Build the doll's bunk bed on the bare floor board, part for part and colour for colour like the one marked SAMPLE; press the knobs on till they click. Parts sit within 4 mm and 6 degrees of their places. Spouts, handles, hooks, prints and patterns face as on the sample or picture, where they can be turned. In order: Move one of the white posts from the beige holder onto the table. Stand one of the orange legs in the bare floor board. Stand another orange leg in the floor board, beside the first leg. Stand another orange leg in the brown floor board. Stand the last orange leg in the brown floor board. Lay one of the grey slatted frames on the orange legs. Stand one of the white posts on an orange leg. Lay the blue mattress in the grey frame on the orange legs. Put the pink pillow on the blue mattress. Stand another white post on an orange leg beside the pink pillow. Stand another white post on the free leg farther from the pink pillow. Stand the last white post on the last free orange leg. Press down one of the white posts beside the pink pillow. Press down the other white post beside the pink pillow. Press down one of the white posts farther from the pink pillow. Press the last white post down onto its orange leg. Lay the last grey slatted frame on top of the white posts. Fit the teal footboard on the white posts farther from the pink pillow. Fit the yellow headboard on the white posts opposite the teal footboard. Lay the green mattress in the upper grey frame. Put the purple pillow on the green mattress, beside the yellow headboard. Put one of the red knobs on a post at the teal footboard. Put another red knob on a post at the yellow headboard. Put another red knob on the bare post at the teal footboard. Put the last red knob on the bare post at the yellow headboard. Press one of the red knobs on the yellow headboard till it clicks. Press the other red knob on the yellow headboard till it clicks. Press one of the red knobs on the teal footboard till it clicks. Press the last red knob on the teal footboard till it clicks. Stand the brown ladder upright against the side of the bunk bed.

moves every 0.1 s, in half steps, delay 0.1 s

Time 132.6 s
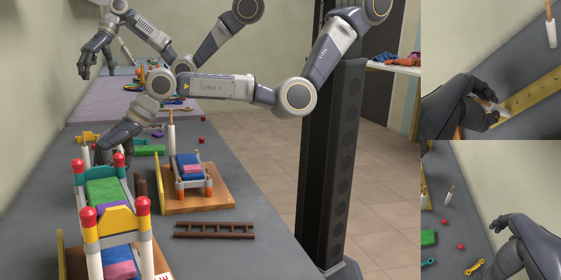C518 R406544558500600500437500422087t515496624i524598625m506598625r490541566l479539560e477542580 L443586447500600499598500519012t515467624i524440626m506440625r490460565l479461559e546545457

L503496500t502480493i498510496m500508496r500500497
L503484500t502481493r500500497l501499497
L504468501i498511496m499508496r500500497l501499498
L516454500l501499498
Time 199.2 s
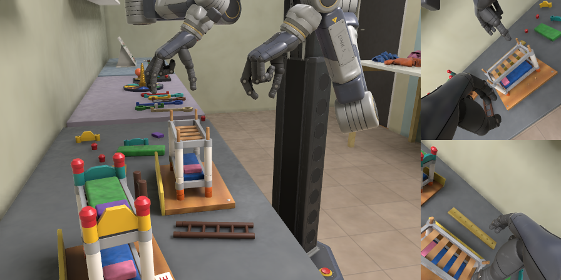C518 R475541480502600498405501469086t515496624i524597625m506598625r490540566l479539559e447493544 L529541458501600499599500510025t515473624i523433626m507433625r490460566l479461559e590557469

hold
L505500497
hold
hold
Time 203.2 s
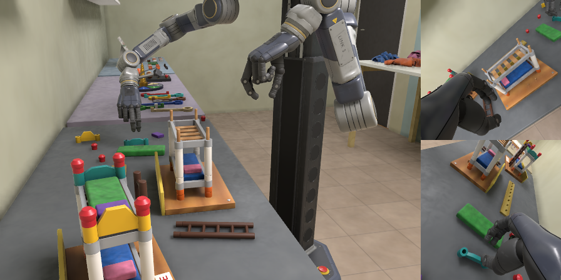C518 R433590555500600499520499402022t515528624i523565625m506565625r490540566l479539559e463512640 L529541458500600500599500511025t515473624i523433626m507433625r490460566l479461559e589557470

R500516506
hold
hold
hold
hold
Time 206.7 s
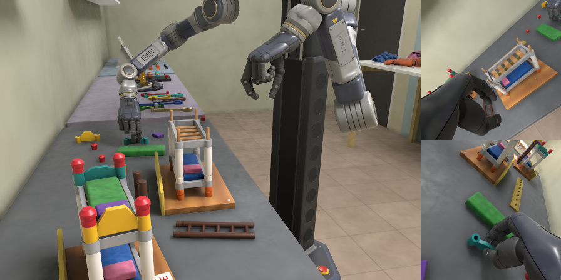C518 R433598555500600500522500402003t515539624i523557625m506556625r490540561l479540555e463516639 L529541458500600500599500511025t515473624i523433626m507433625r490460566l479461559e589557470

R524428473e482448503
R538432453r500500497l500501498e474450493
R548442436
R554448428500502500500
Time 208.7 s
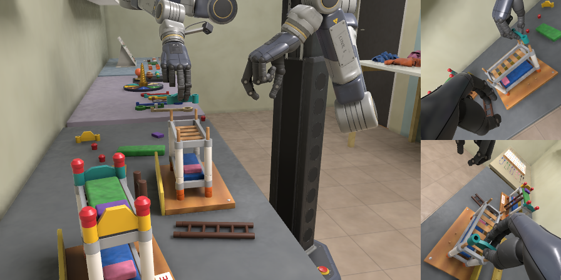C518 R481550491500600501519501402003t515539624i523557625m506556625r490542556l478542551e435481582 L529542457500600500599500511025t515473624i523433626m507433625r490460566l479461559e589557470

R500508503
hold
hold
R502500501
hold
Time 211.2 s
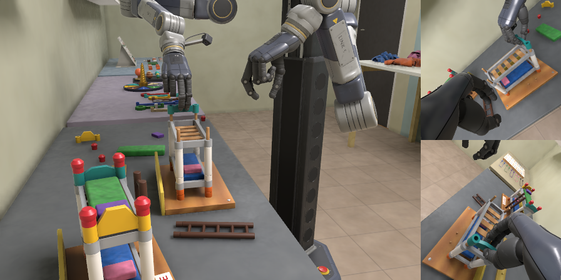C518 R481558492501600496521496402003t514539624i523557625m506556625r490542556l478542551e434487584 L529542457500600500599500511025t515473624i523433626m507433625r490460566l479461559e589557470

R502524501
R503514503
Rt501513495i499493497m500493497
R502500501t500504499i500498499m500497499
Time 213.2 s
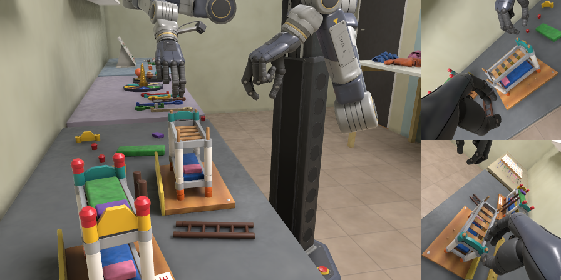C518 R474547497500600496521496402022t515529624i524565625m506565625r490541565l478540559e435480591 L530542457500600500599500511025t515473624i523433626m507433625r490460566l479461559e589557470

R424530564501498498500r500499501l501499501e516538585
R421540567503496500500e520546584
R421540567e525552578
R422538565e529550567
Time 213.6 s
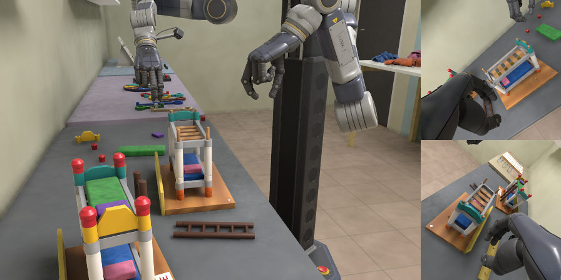C518 R458554510501600497523497403022t515528624i524566625m506566625r490540566l479539560e439487610 L529541457500600500599500511025t515473624i523433626m507433625r490460566l479461559e589557470

R422538565502496501500e530546560
R424538566e529542546
R422538565502496501500e527538539
R422538565e525538529
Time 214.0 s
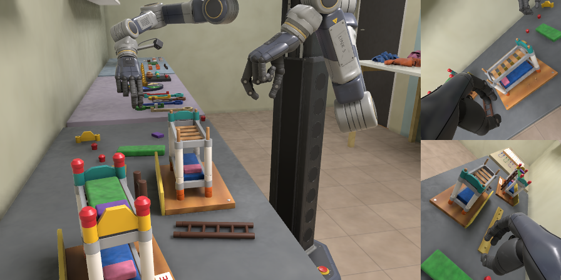C518 R438563526501600497525497403022t515528624i524566625m506566625r490540566l479539560e447500626 L529541458500600500599500511025t515473624i523433626m507433625r490460566l479461559e589557470

R422538565502498501500e520536520
R422538565502498501500e515528513
R422538565502496501500
R422538565
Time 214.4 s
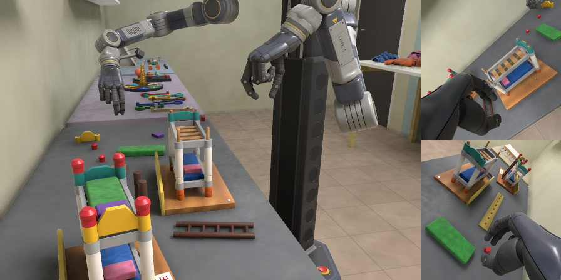C518 R421572541501600498527498404022t515528624i524566625m506566625r490540566l479539560e451507630 L529541458500600500599500511025t515473624i523433626m507433625r490460566l479461559e589557470

R422538565502498501500e498522490
R424538564502498501500e492516482
R424538564503496503500e485514474
R424538564
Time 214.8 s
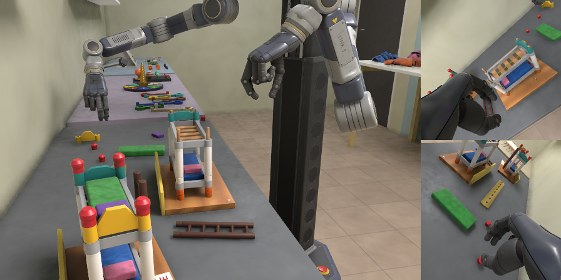C518 R403581555501600498529498404022t515528624i524566625m506566625r490540566l479539560e450512626 L529541458500600500599500511025t515473624i523433626m507433625r490460566l479461559e589557470

R424536564502498501500
R432532557502498501500
R442528548
R464526532
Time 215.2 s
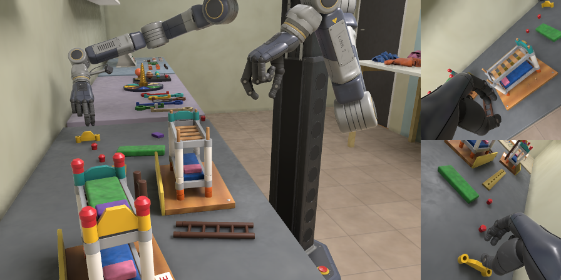C518 R390587566500600499530499405022t515528624i524566625m506566625r490540566l479539560e446515619 L529541458500600500599500511025t515473624i523433626m507433625r490460566l479461559e589557470

R484524515
R498514506
R502502501
hold
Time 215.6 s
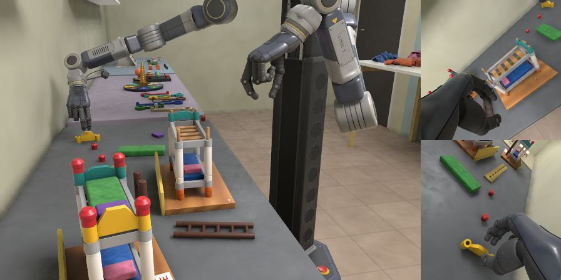C518 R386592569500600499530499405022t515528624i524566625m506566625r490540566l479539560e444517613 L529541458500600500599500511025t515473624i523433626m507433625r490460566l479461559e589557470

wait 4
R503496500
hold
R503498500
hold
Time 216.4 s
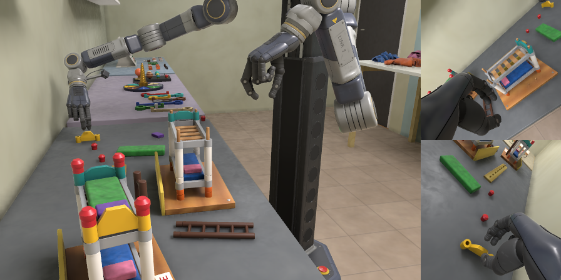C518 R386592569500600499530499405022t515528624i524566625m506566625r490540566l479539560e444517613 L529541458500600500599500511025t515473624i523433626m507433625r490460566l479461559e589557470

R503500500
R503508500
R503518500e496502486
R504524498
R504526498502500501500
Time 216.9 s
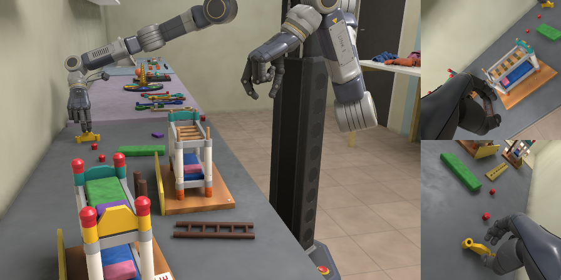C518 R386595568500600499530499405022t515528624i524566625m506566625r490540566l479539560e444518611 L529541458500600500599500511025t515473624i523433626m507433625r490460566l479461559e589557470

R503524500
R503516500
R503508500
hold
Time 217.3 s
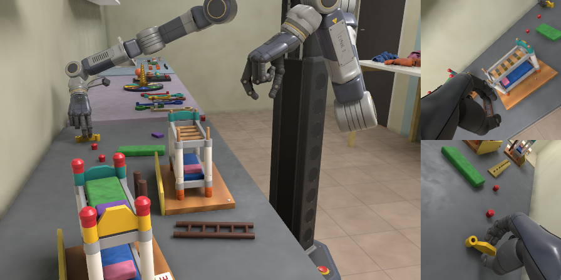C518 R386599568500600500530500405022t515528624i524566625m506566625r490540566l479539560e444520608 L529541458500600500599500511025t515473624i523433626m507433625r490460566l479461559e589557470

R503498500
Rt500504500i500497500m500496500
Ri500496500m500495500
Rt500504500
Rt500504500i500496500m500495500
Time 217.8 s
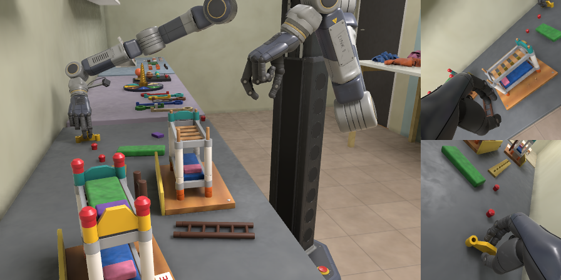C518 R386599568500600500530500405016t515531624i524563625m506562625r490540566l479539560e444520608 L529541458500600500599500511025t515473624i523433626m507433625r490460566l479461559e589557470

Rt500504500i500496500m500495500
Rt500504500i500496500m500495500
Rt500504500i500496500m500495500
Rt500504500i500496500m500495500
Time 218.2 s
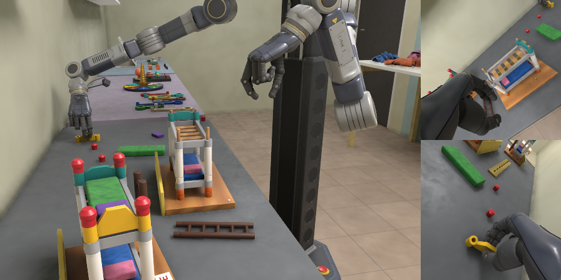C518 R386599568500600500530500405007t515535624i524558625m506557625r490540566l479539560e444520608 L529541458500600500599500511025t515473624i523433626m507433625r490460566l479461559e589557470

Rt500499500i500495500m500500499
Rt500504499i499499500m500498499
Rt501512496i499497498m500495497r500500498l500501498
Rt502520493i498495497m499491496r500500497l501500497
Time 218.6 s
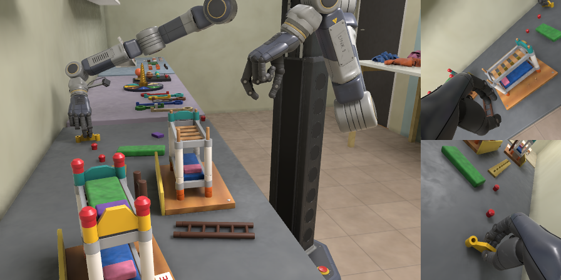C518 R386599568500600500530500405006t515535625i524556626m506555625r490540566l479539560e444520608 L529541458500600500599500511025t515473624i523433626m507433625r490460566l479461559e589557470

R503496500t502521492i498492496m499490495
R503482500i498491497r500500497l501500497
R503460500t502518493r500500497
R505434497l500500497
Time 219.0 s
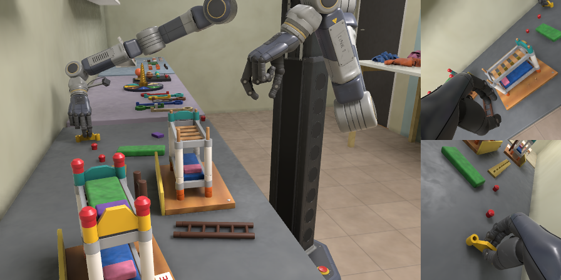C518 R386598568500600500530500405003t515538624i523557625m506555625r490540563l479539557e444520609 L529542458500600500599500511025t515473624i523433626m507433625r490460566l479461559e589557470

R511412491r500500497l500500498e505458544
R519402482e505450544
R528404471501502498500r500501497l500501498e507454538
R540412457e507456532
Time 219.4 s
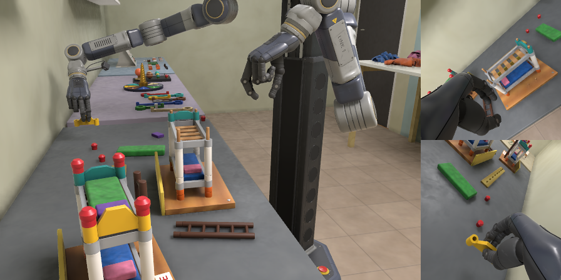C518 R388581566499600500530500405003t515538624i523556625m506555625r490540560l479539554e445511619 L529541458500600500599500511025t515473624i523433626m507433625r490460566l479461559e589557470

R547422446498502499500e506460527
R556438435t501518493r500501498l500501498
R563450427
R567466423500502500500e500480503
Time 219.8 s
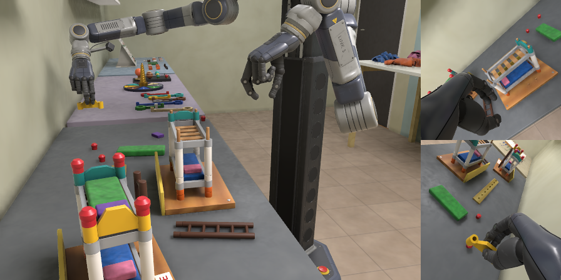C518 R398565555500600500529500404003t515538624i523556625m506555625r490541558l479540552e447503625 L529541458500600500599500511025t515473624i523433626m507433625r490460566l479461559e589557469

R568478421r499501499l500501499e495480496
R571484421498502499500e489486485
R569486420498502499500e487488481
R569486420500502500500e484484476
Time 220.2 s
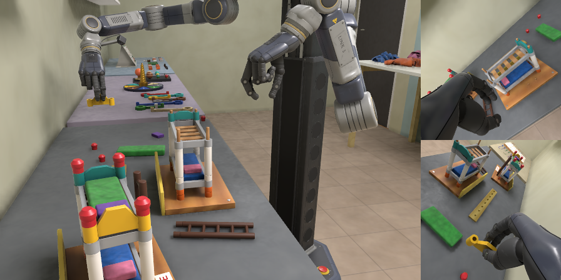C518 R414558536500600500527500404003t515538624i523556625m506555625r490542556l478542551e445498623 L529541458500600500599500511025t515473624i523433626m507433625r490460566l479461559e589557470

R569488420500502500500e481486467
R569488420499502502500e477478459
R569488420499502502500e477476453
R571486421500504500500e475480444
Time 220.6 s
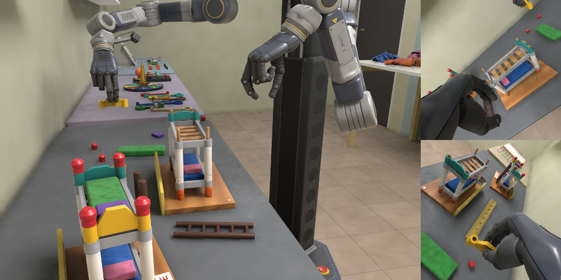C518 R429556518500600501526501403003t515538624i523556625m506555625r490542556l478542551e440493614 L529542458500600500599500511025t515473624i523433626m507433625r490460566l479461559e589557470

R569486420e477476438
R569488420498502499500e478474428
R569488420e482472423 Le499500502
R571488421499502502500e487470414
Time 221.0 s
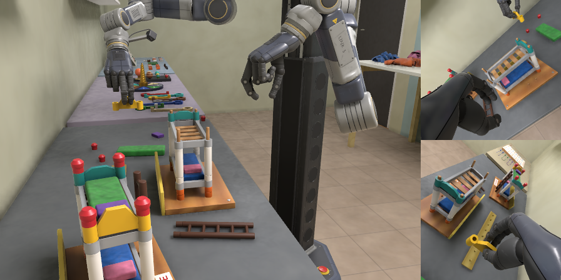C518 R444553500500600501524501403003t515538624i523556625m506555625r490542556l478542551e435487599 L529541457500600500599500511025t515473624i523433626m507433625r490460566l479461559e589557470

R571488421e492470411
R569486420498504499500e498474408
R568486421e505478406
R570486423e510480409
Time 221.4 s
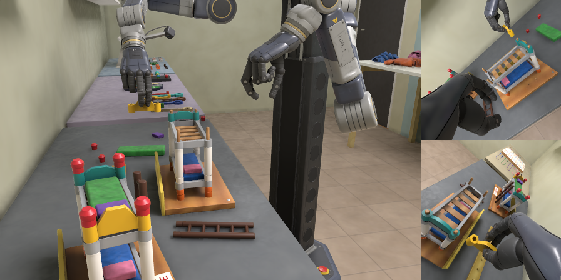C518 R459551483500600501522500402003t515538624i523556625m506555625r490542556l478542551e435481579 L529542457500600500599500511025t515473624i523433626m507433625r490460566l479461559e589557470

R568488421499502502500e519484402
R568488421e524488405
R570486423500502500500e530492407
R568486421500504500500e536494410
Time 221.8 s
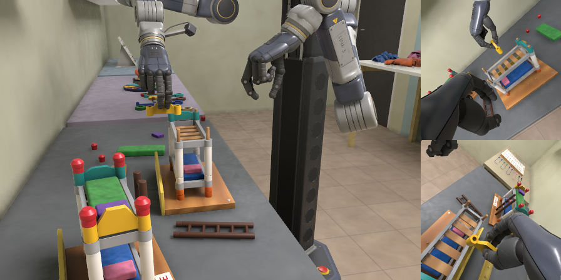C518 R474549465500600501521501402003t515538624i523556625m506555625r490542556l478542551e440478558 L529542457500600500599500511025t515473624i523433626m507433625r490460566l479461559e589557470

R566488424e542498412
R557490438e538500432
R543494453497502500500
R525504474
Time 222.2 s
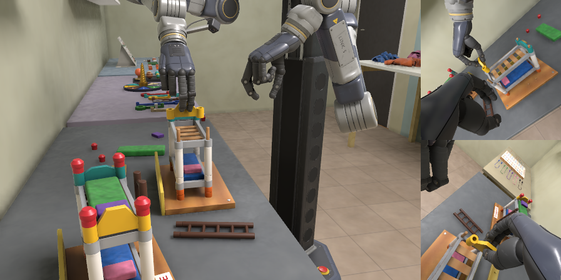C518 R487547450500600501519501402003t515538624i523556625m506555625r490542556l478542551e448477543 L530542457500600500599500511025t515473624i523433626m507433625r490460566l479461559e589557470

R511516491t500518493m500491496r500501500
R501514498
R500508503
hold
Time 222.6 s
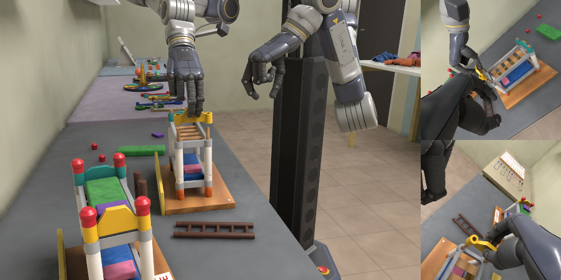C518 R489549447500600500519500402003t515538624i523556625m506555626r490543556l478542551e449479541 L529542457500600500599500511025t515473624i523433626m507433625r490460566l479461559e589557470

hold
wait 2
R499498504
R498498506
hold
